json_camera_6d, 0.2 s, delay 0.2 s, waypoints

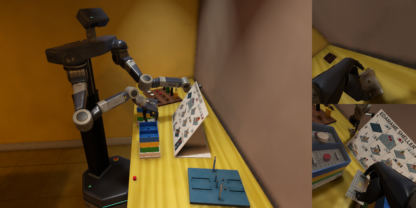R -29 96 1297, 2 89 46, 96 -15 24, 33, tips 15 12 124, 15 77 125, 6 44 65, -10 41 57, -21 40 52. L 330 -6 1633, 22 92 33, -55 39 -74, 46, tips 15 -5 124, 15 -89 126, 6 -43 74, -10 -40 66, -22 -40 59. Base. Camera 795, -2 -89 -46
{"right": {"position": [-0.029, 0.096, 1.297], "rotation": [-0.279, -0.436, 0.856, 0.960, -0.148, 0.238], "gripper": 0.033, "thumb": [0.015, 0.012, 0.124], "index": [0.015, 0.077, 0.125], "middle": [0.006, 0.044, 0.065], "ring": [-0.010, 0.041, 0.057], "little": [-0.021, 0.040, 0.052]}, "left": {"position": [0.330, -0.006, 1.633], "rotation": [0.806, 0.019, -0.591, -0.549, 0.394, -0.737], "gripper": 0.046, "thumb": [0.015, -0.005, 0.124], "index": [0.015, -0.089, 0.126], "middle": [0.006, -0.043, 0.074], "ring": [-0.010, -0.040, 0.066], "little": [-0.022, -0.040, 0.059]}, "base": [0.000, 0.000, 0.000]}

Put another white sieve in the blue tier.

{"right": {"position": [-0.033, 0.049, 1.217], "rotation": [-0.281, -0.435, 0.855, 0.959, -0.150, 0.239], "gripper": 0.019, "thumb": [0.016, 0.025, 0.123], "index": [0.016, 0.064, 0.123], "middle": [0.006, 0.044, 0.064], "ring": [-0.010, 0.041, 0.058], "little": [-0.021, 0.041, 0.051]}, "left": {"position": [0.330, -0.006, 1.633], "rotation": [0.806, 0.019, -0.591, -0.549, 0.394, -0.737], "gripper": 0.047, "thumb": [0.015, -0.004, 0.125], "index": [0.015, -0.089, 0.126], "middle": [0.006, -0.044, 0.073], "ring": [-0.010, -0.040, 0.066], "little": [-0.022, -0.040, 0.059]}, "base": [0.000, 0.000, 0.000]}
